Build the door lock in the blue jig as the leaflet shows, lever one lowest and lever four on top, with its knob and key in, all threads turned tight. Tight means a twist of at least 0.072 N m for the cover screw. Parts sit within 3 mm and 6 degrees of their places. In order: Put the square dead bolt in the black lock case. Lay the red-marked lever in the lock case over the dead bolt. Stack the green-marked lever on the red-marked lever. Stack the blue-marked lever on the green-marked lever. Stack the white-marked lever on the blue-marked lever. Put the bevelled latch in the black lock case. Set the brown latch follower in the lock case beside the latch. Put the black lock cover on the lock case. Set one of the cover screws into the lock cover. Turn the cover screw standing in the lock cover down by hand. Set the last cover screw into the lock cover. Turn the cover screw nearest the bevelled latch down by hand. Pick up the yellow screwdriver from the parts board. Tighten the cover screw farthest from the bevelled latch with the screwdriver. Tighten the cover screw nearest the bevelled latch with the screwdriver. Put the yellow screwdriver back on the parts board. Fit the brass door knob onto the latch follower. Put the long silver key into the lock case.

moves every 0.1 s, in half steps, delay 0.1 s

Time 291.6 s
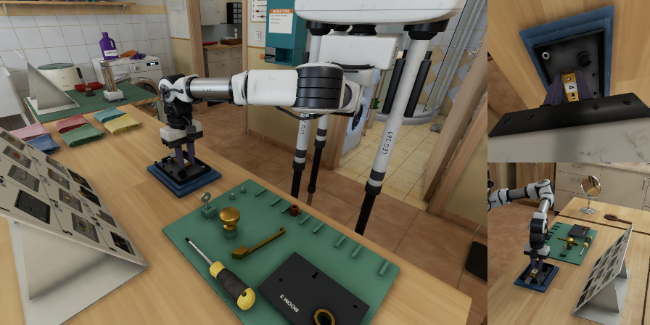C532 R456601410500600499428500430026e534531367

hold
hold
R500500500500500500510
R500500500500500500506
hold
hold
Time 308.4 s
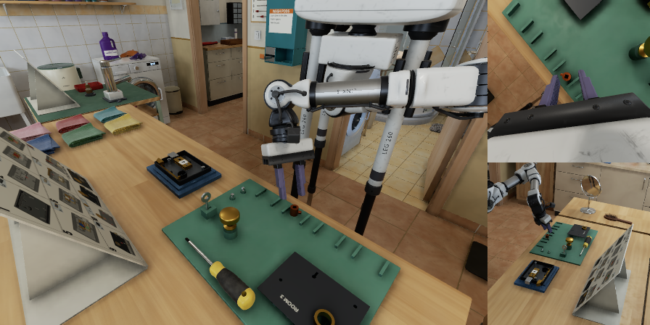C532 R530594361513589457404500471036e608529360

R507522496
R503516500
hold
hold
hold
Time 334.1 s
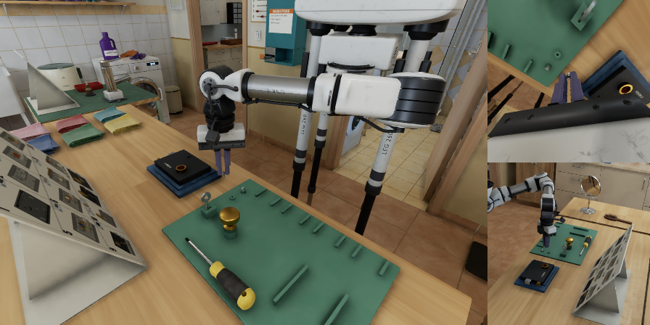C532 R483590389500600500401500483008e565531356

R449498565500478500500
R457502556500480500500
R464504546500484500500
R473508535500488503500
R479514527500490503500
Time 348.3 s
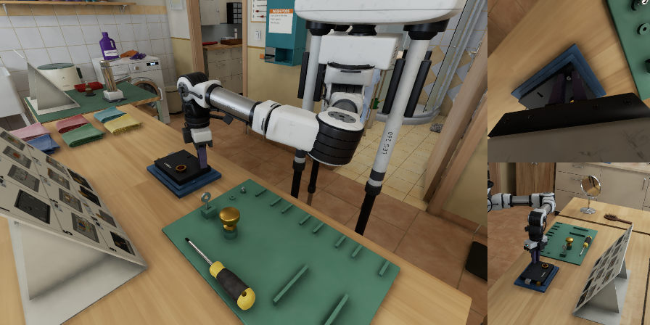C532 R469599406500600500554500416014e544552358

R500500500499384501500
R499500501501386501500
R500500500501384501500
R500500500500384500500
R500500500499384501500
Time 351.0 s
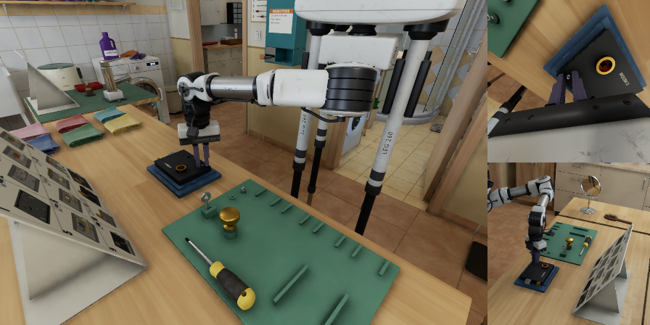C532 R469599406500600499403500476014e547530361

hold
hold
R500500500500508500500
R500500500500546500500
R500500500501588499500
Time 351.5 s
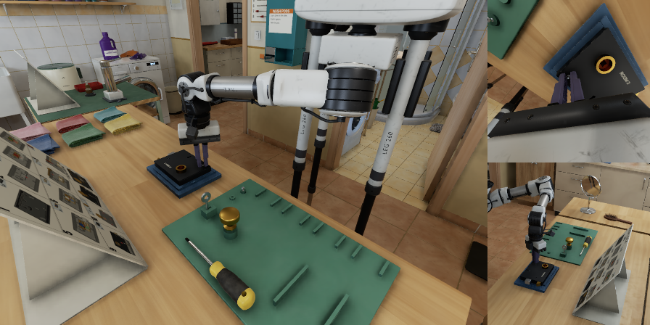C532 R469599406500600499401500489008e547531361

R500500500501612499500e498534490
R499500499500616500500
R499500499500616500500
R499500499500614500500
R499500499500616500500
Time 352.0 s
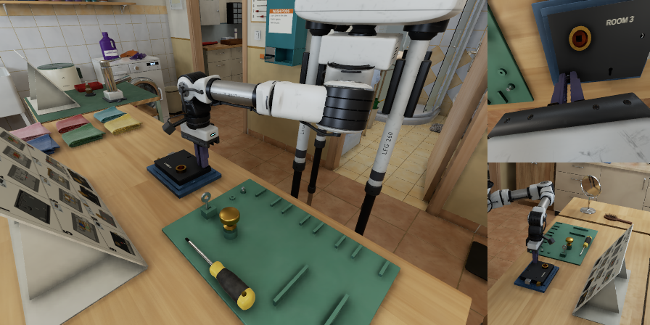C532 R469599406500600500439500579008e546538359

R497500500500616500500
R497500500501616499500
R497500500501616499500e496528496
R497500500501616501500
R499500501501616501500
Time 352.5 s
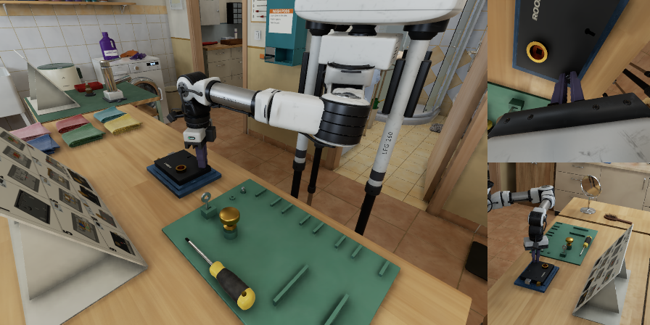C532 R469599406500600500538500593008e545544358

R499500501500616500500
R499500501501616499500
R499500501501616499500
R499500501501616499500
R499500501500616500500
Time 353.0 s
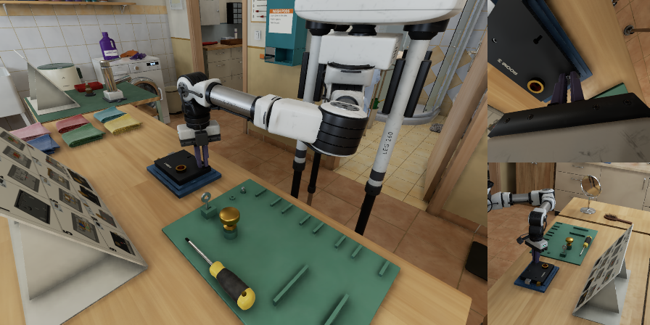C532 R469599406500600500599500514008e545548358

R500500503501616499500e494522500
R500500503501616499500
R501500501501616499500
R501500501501616499500
R501500501501616499500
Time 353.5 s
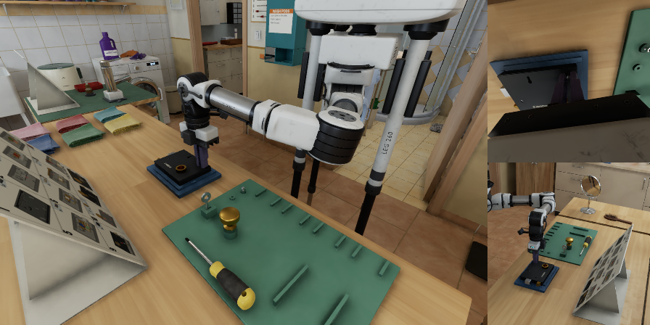C532 R469599406500600500561500421008e544552358

R501500501501616499500
R501500501500608500500
R503500500500568500500
R503500500499526499500
hold
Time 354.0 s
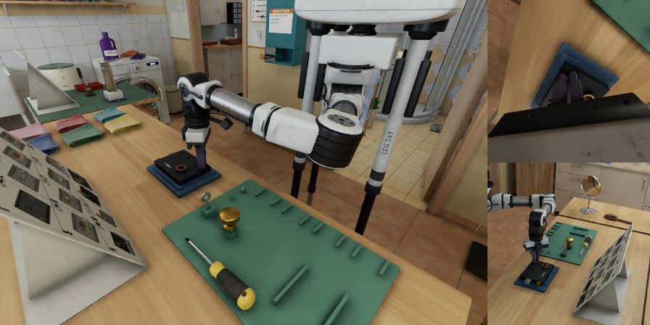C532 R469599406499600500494500400008e544554358

hold
R503500500501500499510
R503500500501500499506
hold
hold
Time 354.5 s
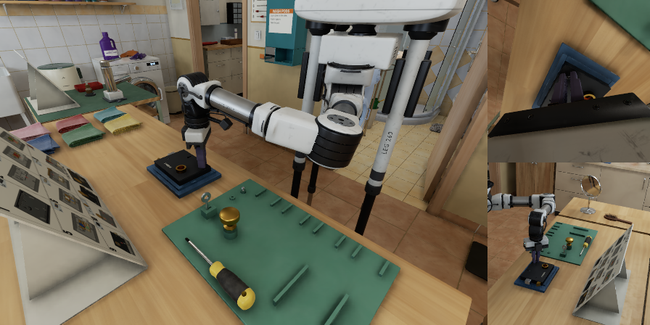C532 R469599406500600500493500400015e544554358

R500500500500490500500
R500502500500452500500e504466501
R500500500500412500500
R500498500499390501500
R499500501499384501500
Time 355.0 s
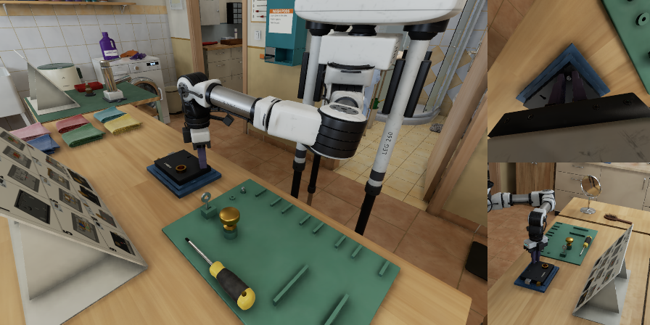C532 R469599406500600500544500410014e545548358

R500500500500384500500
R500500500501384501500
R500500500501384501500
R500500500500384500500
R500500500500384500500
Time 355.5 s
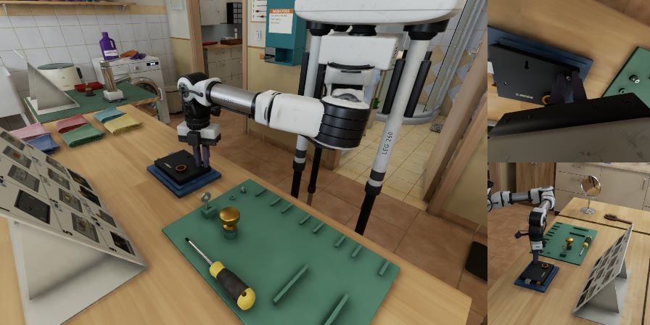C532 R469599406500600500600500494014e545543358

R500500500499384501500
R500498500499384501500
R500498500500384500500e500486503
R500500500500384500500e499496501
R500502500501386501500
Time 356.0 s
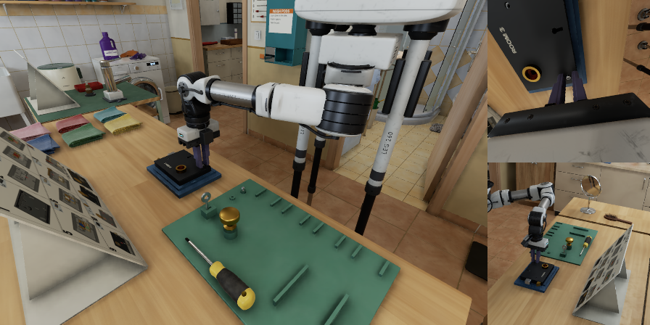C532 R469599406501600500555500583014e546539359

R500500500500386503500
R500498500499384501500
R499500501500384500500
R500502500500384500500
R500500500500384500500
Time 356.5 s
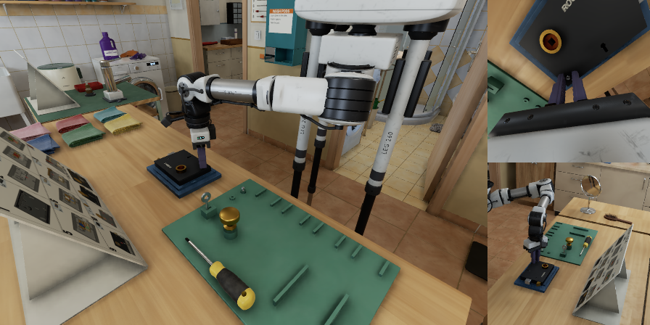C532 R469599406500600500456500590014e546532361

R500498500500384500500
R499498501499384501500e500484506
R500500500499384501500e500500500
R500502500500384500500e500516494
R500500500500392500500
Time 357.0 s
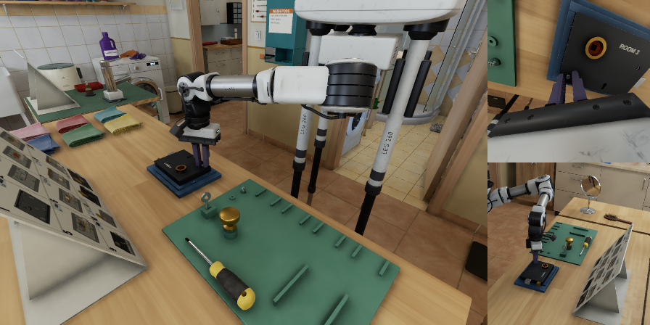C532 R469599406500600500400500506014e547530361

R500500500500432500500
R500498500500474500500e500498500
hold
hold
R500500500500500500486
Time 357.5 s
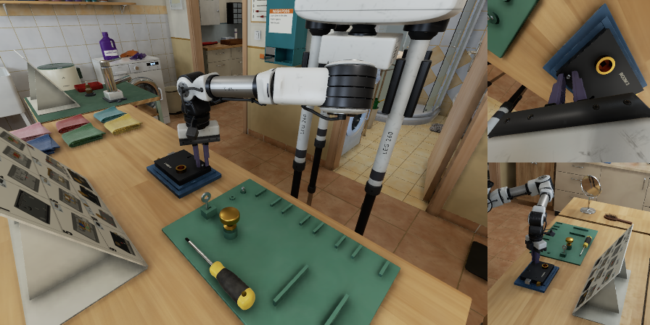C532 R469599406500600500403500476014e547529361

hold
hold
hold
R500500500499508501500
R500500500500546500500
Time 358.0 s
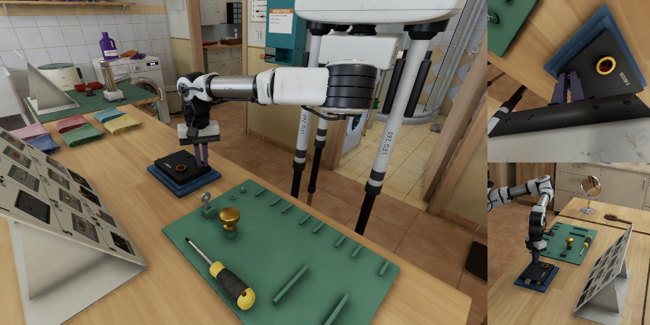C532 R469599406500600500403500478008e547529361

R500500500500588500500
R499502499500612500500
R499502499500616500500
R499502499500616500500
R499502499500616500500e496534493
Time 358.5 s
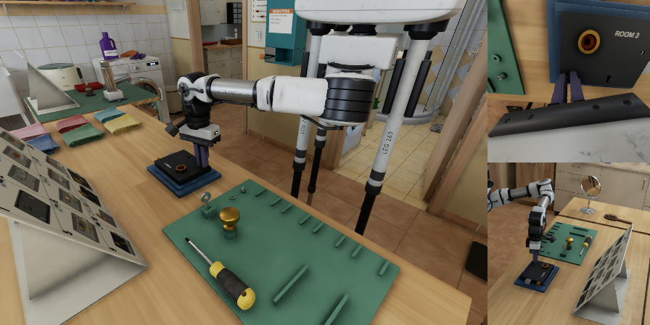C532 R469599406500600500424500565008e546535360

R499502499500616500500
R497502500501614499500
R497502500501614499500
R497502500500616500500
R497502500501616501500
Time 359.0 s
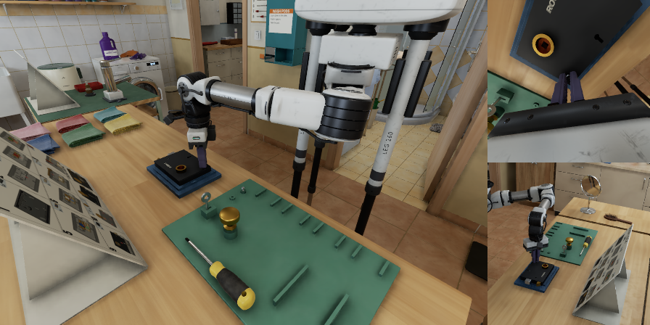C532 R469599406501600499517500598008e545542358

R497502500503616500500
R499502501501616499500
R497502503500616500500
R497502503501616501500e496524499
R499502501503616500500
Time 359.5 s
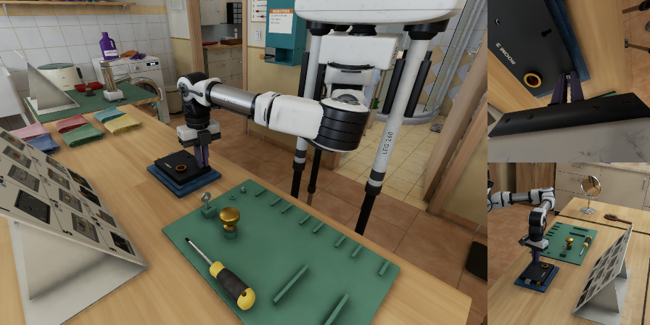C532 R469599406500600499594500534008e545547358

R500502503501616499500
R500502503501616499500
R500502503501616499500
R500502503501616499500
R501502501501616499500
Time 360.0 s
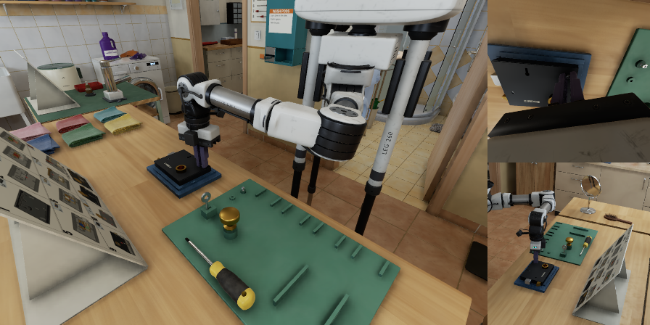C532 R469599406500600500577500436008e544550358

R501502501500616497500e493518502
R501502501499616499500
R501502501500608500500
R503502500501570499500
R503502500500528497500
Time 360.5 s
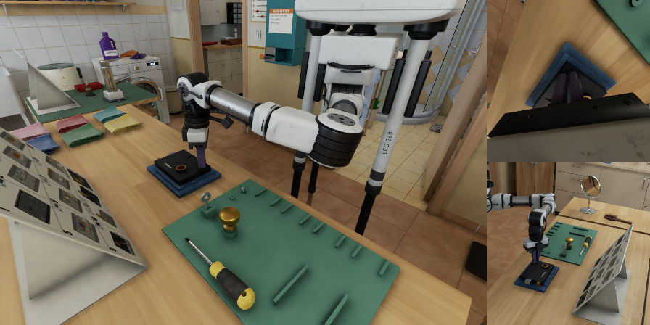C532 R468599406500600500496500400008e544554358

hold
hold
R500500500500500500500
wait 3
R500500500500500500510
R500500500500500500506
hold
hold
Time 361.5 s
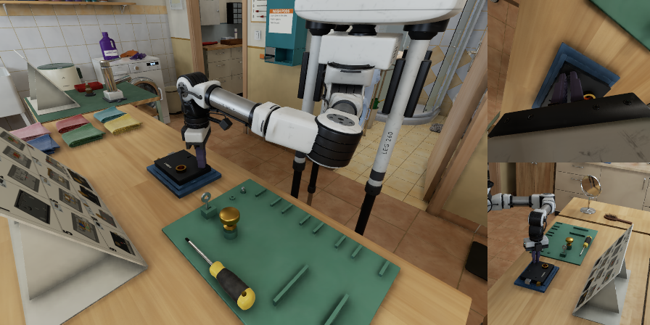C532 R468599406500600500493500400018e544554358

R500500500500496500500
R501500499500460500500
R503502500500418500500
R503502500500392500500
R500500500499386501500
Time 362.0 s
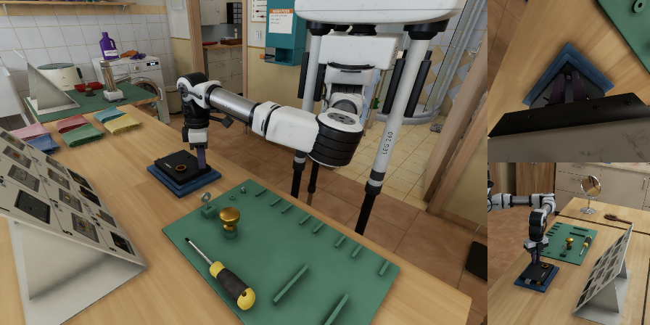C532 R469599406500600500531500405014e544552358

R500500500499384501500
R501500501500384500500
R500500500500384500500e499492501
R497500500500384500500
R499500501500384503500
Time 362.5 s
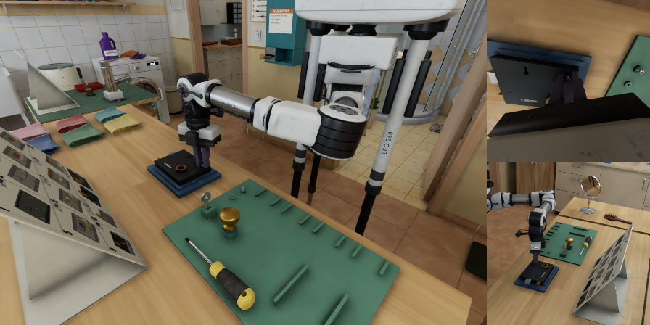C532 R469599406501600500598499479014e544549358

R500500500500384503500
R503500500500384500500
R500500500500384500500
R500500500500384500500
R500498500499384501500
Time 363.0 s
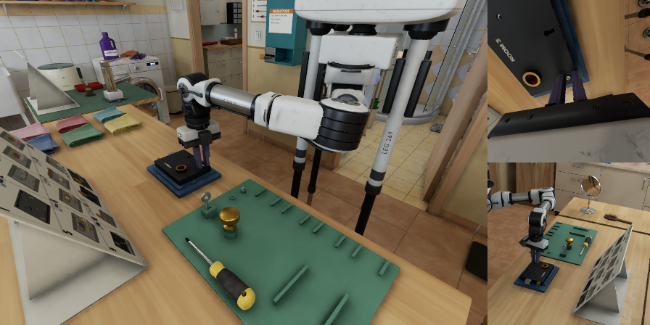C532 R469599406500600500567500574014e545544358

R500498500499384501500
R500500500499384501500e504484501
R500500500501384501500
R500500500501386501500
R500500500500386500500
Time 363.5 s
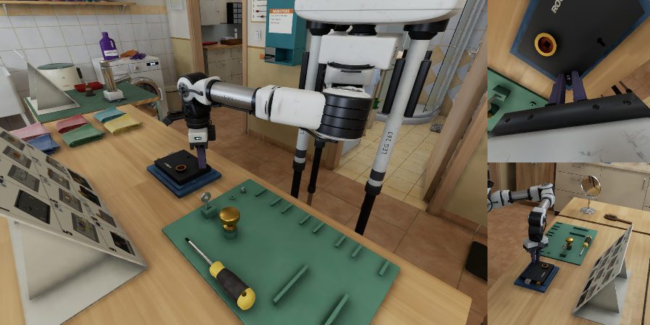C532 R469599406500600500469500595014e546539359

R499500501499384501500
R499500501499384501500
R500500500500384500500
R500500500500384500500
R500500500500388500500e502478507
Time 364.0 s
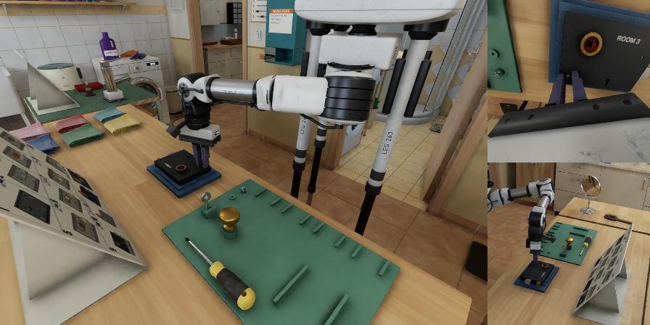C532 R469599406500600500402500521014e546531361

R500500500500422500500
R500500500500466500500
hold
hold
R500500500500500500486
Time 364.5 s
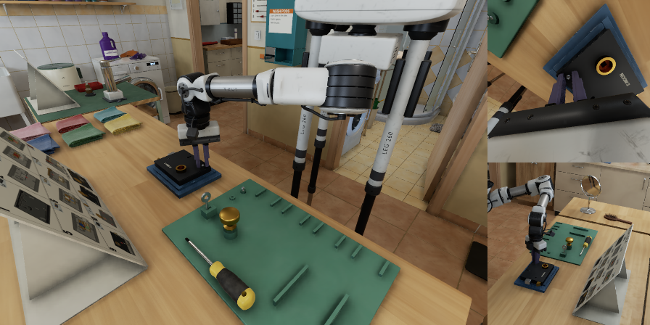C532 R469599406500600500403500476014e546529362

hold
hold
hold
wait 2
R500500500500504500500
R500500500500538500500
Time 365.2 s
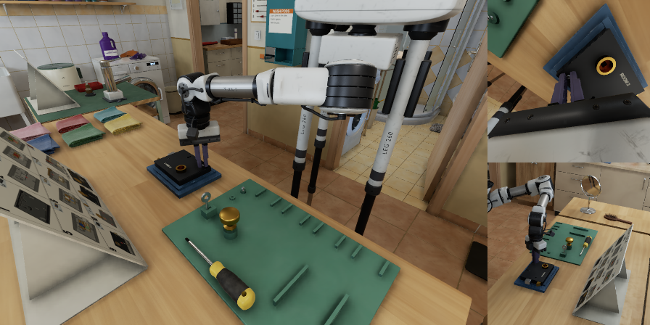C532 R469599406500600500403500476008e546529362

R500500500500582500500
R500500500500608500500
R499500499500614500500
R499500499500616500500
R499500499501616499500
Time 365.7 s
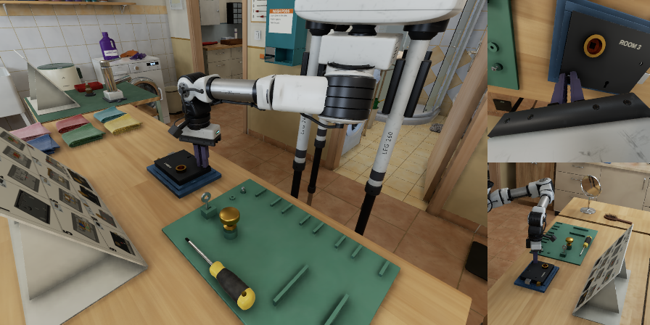C532 R469599406500600500415500553008e546535360

R499500499501616499500e496534493
R497500500500616500500
R497500500501616501500
R497500500501614501500
R497500500500614500500
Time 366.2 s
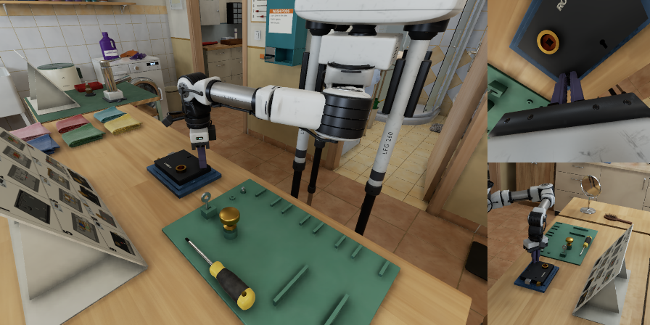C532 R469599406500600500503500600008e546542358

R497500500500616500500
R499500501501616499500
R499500501503616500500
R499500501503616500500
R499500501501616499500
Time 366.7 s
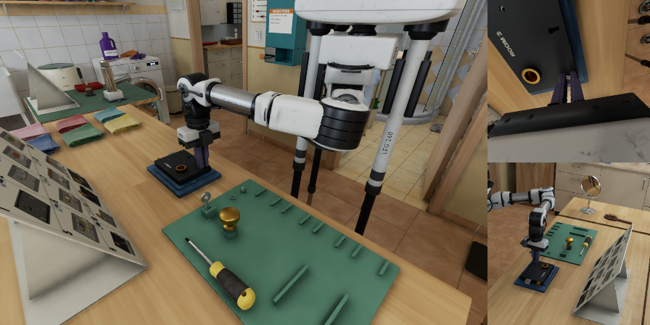C532 R469599406500600500588500548008e545546358

R499500501500616500500e496524499
R500500503500616500500
R500500503501616499500
R500500503501616499500
R501500501501616499500
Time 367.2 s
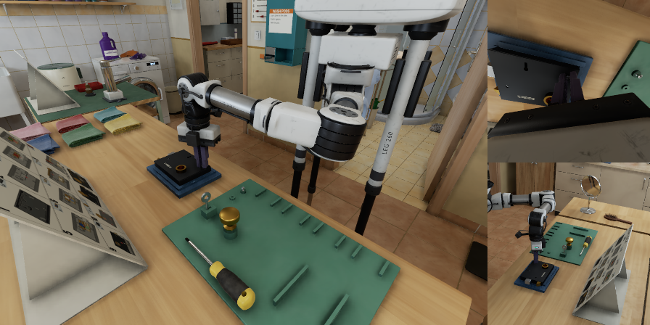C532 R469599406500600500585500448008e544551358

R501500501500616500500
R501500501500616500500
R501500501500614497500
R503500500500578497500
R503500500500534500500
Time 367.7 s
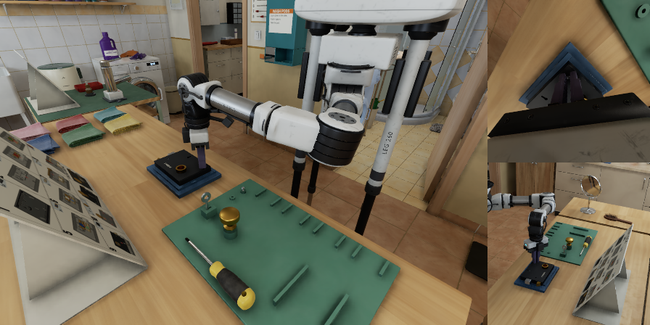C532 R468599406500600500501500400008e544553358

R503500500500508500500
hold
R500500500500500500500
hold
hold
hold
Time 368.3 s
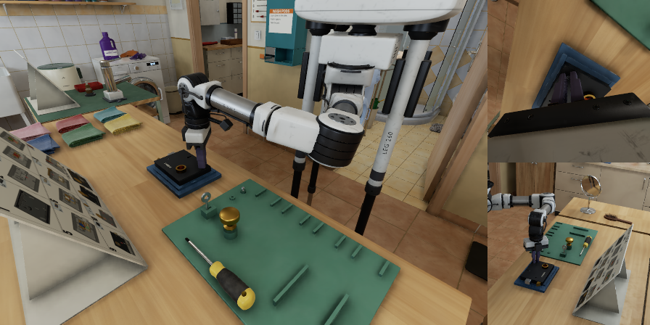C532 R469599406499600500493500400008e544553357

R500500500500500500510
R500500500500500500507
hold
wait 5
R504490498499488499506
R508480494499474499500
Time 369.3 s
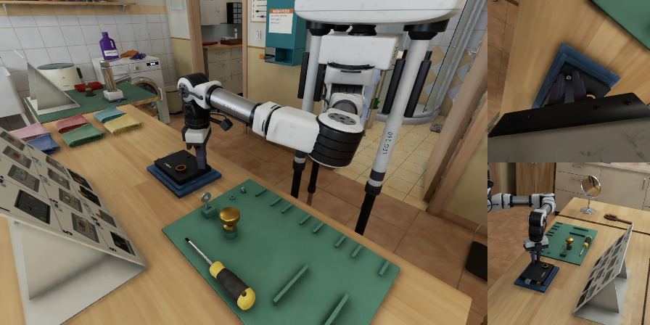C532 R469599406500600500496500400015e544553358

R518476487500454500500
R529482478500440500500
R536488474500432500500
R538490472500430500500
R538494472500428500500
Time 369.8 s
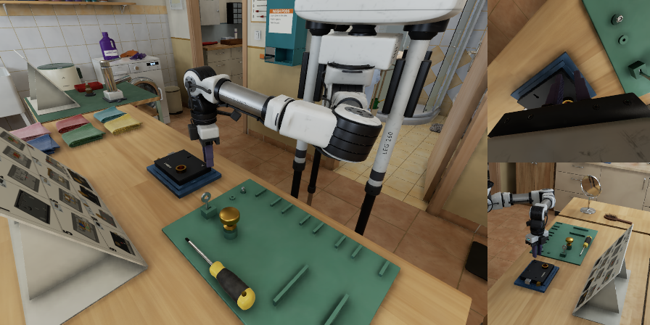C532 R476594401500600500547500412021e553549355

R538496472500428500500
R538498472500428500500
R538498472501428501500
R538500472500428500500
R539500471500428500500
